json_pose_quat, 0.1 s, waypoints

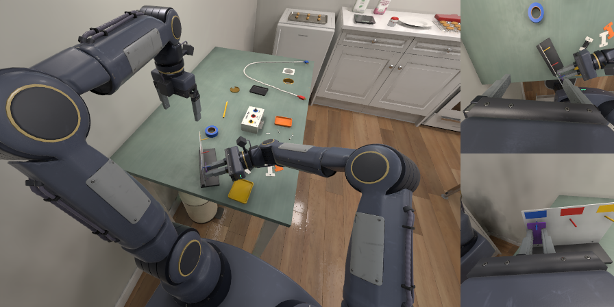R 326 281 70, -58 76 -29, 79 61 -1, 18. L 377 394 254, 0 0 -100, 0 -100 0, 110. Camera 40 39 620, 55 30 -78, 48 -88 0
{"right": {"position": [0.326, 0.281, 0.070], "rotation": [0.535, -0.357, -0.720, -0.261], "gripper": 0.018}, "left": {"position": [0.377, 0.394, 0.254], "rotation": [0.001, 1.000, 0.000, -0.001], "gripper": 0.110}}

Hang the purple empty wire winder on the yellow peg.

{"right": {"position": [0.326, 0.281, 0.069], "rotation": [0.533, -0.359, -0.719, -0.266], "gripper": 0.010}, "left": {"rotation": [0.000, 1.000, 0.000, 0.000]}}
